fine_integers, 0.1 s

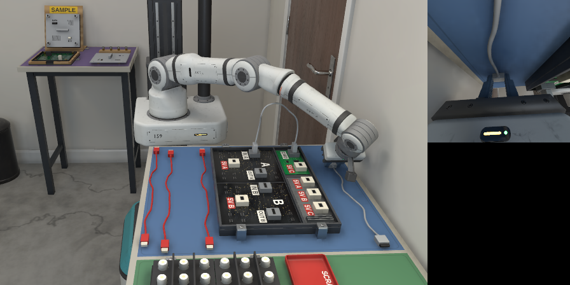R 492 488 836, -68 4 -73, -6 -100 0, 25. Base. Camera 1584 -25 1460, -89 12 -44, 12 99 2
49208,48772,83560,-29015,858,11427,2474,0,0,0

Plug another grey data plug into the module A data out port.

49143,48657,84932,-28965,798,11298,23,-7,0,0
